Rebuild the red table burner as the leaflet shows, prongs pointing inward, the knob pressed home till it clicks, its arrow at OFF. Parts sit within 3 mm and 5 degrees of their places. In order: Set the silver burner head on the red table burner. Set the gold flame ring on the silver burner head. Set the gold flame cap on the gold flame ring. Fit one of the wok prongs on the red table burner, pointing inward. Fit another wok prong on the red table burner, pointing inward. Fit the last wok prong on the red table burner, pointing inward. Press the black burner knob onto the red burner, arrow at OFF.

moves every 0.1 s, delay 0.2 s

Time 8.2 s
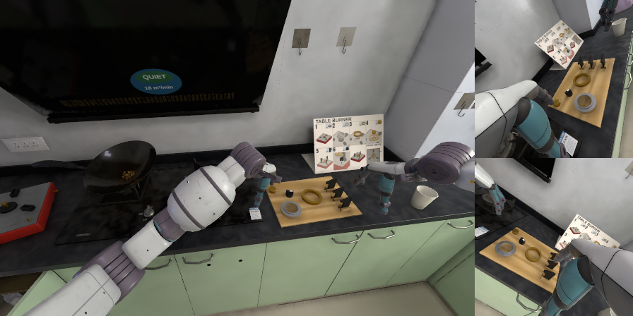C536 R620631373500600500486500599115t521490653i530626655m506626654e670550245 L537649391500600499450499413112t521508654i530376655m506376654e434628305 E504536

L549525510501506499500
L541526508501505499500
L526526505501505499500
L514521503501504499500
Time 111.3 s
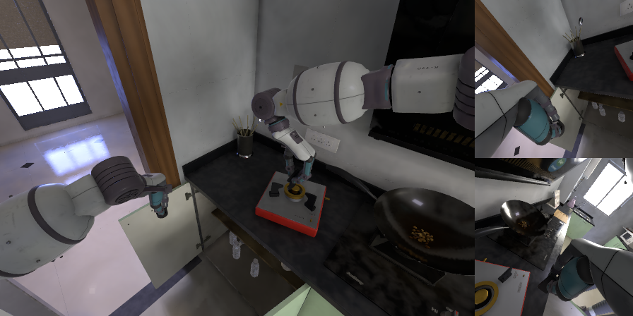C536 R551613378500600500570500429003t522546653i529570655m506569655e600521320 L439632358500600499512499401007t521457653i529430655m506428654e352602263 E504536

B503504506
B503504507
B503504507
B503505506
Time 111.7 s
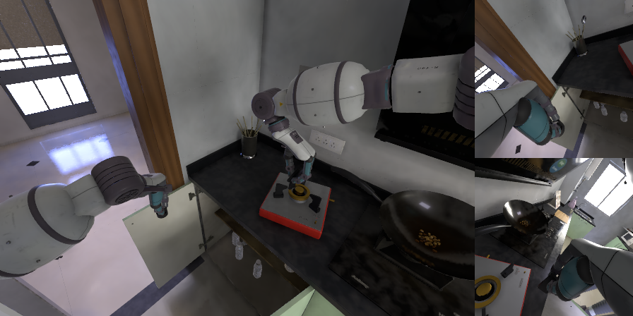C536 R551613378500600501570500429003t522546653i529570655m506569655e600521321 L439632358500600500512500401007t521457653i529430655m506428654e352602263 E504536

B503505506
B503505507
B503505508
B503505507
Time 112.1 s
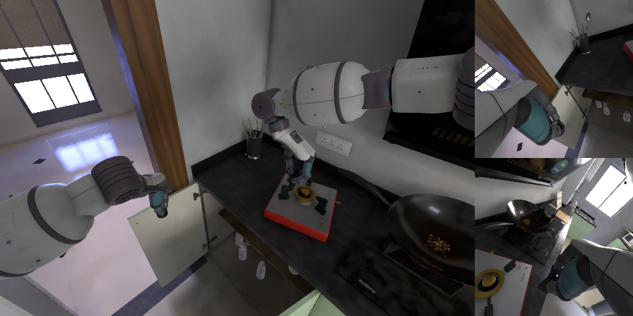C536 R551613378500600500570500429003t522546653i529570655m506569655e601521320 L439632358500600499512499401007t521457653i529430655m506428654e353602263 E504536

B503505507
B503504507
B503504507
B503505507
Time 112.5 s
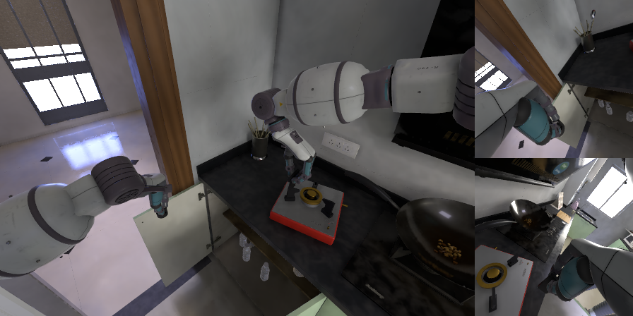C536 R551613378500600500570500429003t522546653i529570655m506569655e601521320 L439632358500600499512499401007t521457653i529430655m506428654e353602263 E504536

B503505507
B503504507
B502504506
B502504506
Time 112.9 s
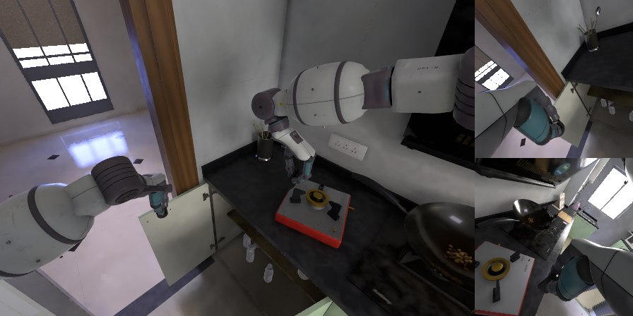C536 R551613378500600500570500429003t522546653i529570655m506569655e601521320 L439632358500600499512499401007t521457653i529430655m506428654e353602263 E504536

B502504505
B503504505
B502504505
Lt502486496i500512496 B502503505
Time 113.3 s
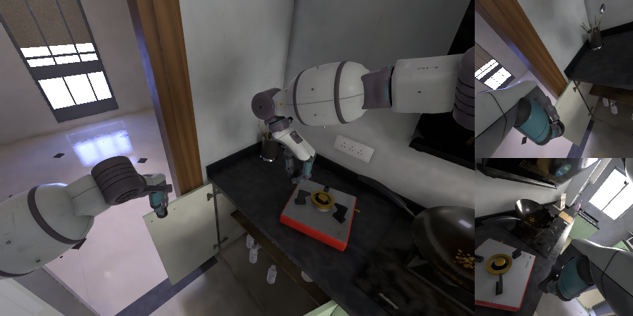C536 R551613378500600501570500429003t522546653i529570655m506569655e601521320 L439632358500600500512500401007t521457653i529430655m506428654e352602263 E504536

B502503505
B502502504
B501502503
B501502503
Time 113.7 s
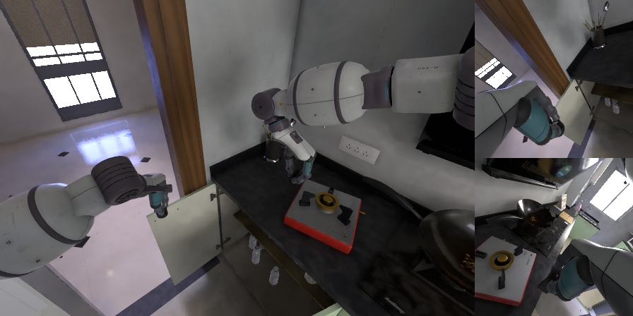C536 R551613378500600500570500429003t522546653i529570655m506569655e601521320 L439632358500600500512499401007t521457653i530430655m506428654e352602263 E504536

hold
B501501502
Rt501511496m501496498
B501501501
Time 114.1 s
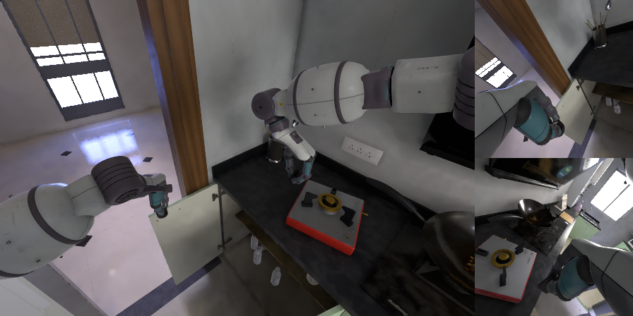C536 R551613378500600500570500429003t522546653i529570655m506569655e601521320 L439632358500600499512499401007t521457653i530430655m506428654e352602263 E504536

hold
hold
hold
hold
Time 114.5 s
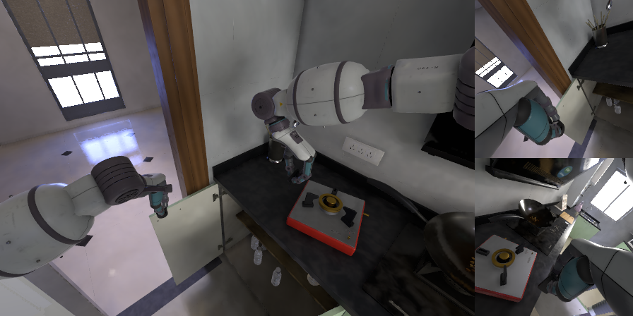C536 R551613378500600500570500429003t522546653i529569654m506569655e600521320 L439632358500600499512499401007t521457653i530430655m506428654e352602263 E504536

R509503504500498500500
R519508510500497500500
R530514517500497500500
R539517523500496500500
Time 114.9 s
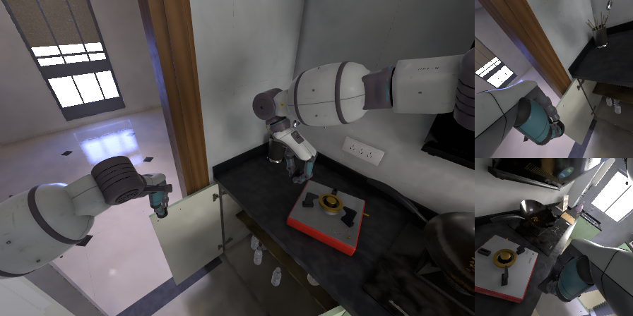C536 R556615380500600500572500431003t522546653i529569654m506569655e602522320 L439632358500600500512499401007t521457653i530430655m506428654e352602263 E504536

R546519526500496500500
R549520527500496500500
R551522528501496500500e506513499
R551522529501496500500
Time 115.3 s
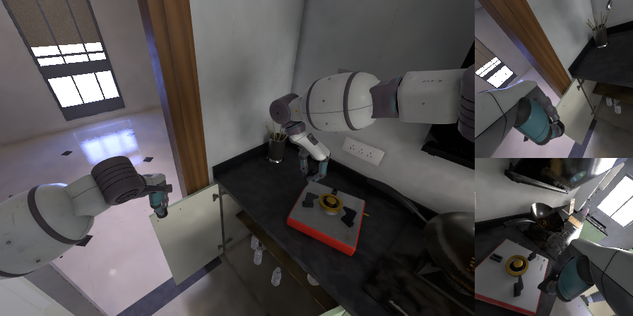C536 R572623390500600499575500434003t522546653i529569654m506569655e605528319 L439632358500600499512499401007t521457653i530430655m506428654e352602263 E504536

R550521529501496499500
R550522529501496499500
R550524529502496499500
R548525528502496499500
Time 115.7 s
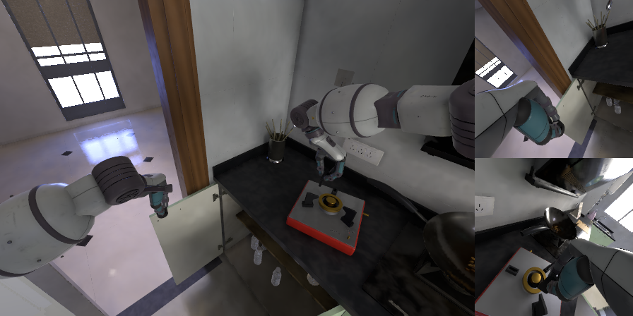C536 R597633403499600499579500439003t522546653i529569654m506569655e606536321 L439632358500600499512499401007t521457653i530430655m506428654e352602263 E504536

R542528523501496499500
R533529519501496499500
R520527513502497499500
R509522506502497499500
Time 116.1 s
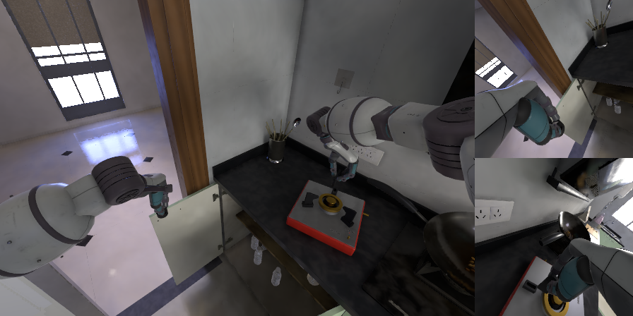C536 R612644411499600498582500443003t522546653i529569654m506569655e601548323 L439632358500600499512499401007t521457653i530430655m506428654e352602263 E504536

R503512502
hold
hold
hold
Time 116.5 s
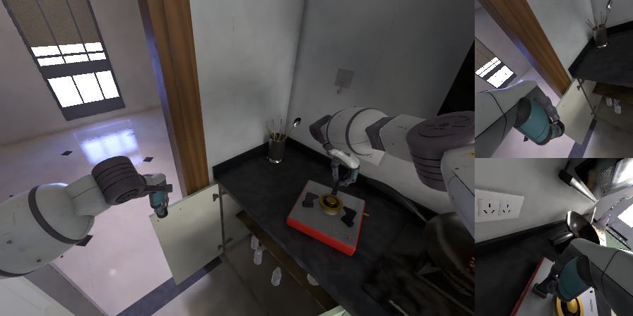C536 R614650413500600500583500445003t522546653i529569654m506569655e600553323 L439632359500600500512500401007t521457653i530430655m506428654e352602263 E504536

R499500500
hold
hold
R499499500
